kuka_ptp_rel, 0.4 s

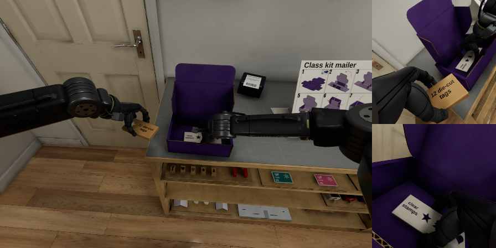R joints 89 26 -113 99 44 -50 97, 555 -9 19, -2 22 -97, 100 7 0, 50, tips 12 8 104, 20 71 105, 6 71 105, -9 36 47, -18 35 43. L joints 94 70 -97 124 73 -52 45, 480 199 138, -6 -17 -98, -95 32 0, 51, tips 13 -8 105, 19 -72 105, 5 -72 105, -9 -36 47, -18 -35 43. Torso joints 679. Base. Head 6 46. Camera 134 10 530, 69 7 -72, 11 -99 0

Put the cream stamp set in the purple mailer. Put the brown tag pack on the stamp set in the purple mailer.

R: PTP_REL {A1 -0.06, A2 0.03, A3 0.00, A4 -0.27, A5 0.09, A6 0.21, A7 -0.23}
R: GRIP(45.5)
R: SET_thumb({thumb_x -0.5, thumb_y -14.5, thumb_z 1.9})
R: SET_index({index_x 1.0, index_y 6.4, index_z 0.6})
R: SET_middle({middle_x 0.3, middle_y 8.6, middle_z 1.6})
L: GRIP(36.2)
